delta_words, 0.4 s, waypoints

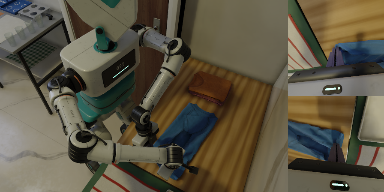R 104 976 410, 3 97 26, -57 23 -79, 3. L 26 993 474, 16 97 -20, 59 7 81, 4. Base. Camera 1013, 0 77 64, 100 1 0

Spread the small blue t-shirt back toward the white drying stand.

R left 3 down 5 away 1 open 2 L down 2 tipaway 0 open 1 B500500500
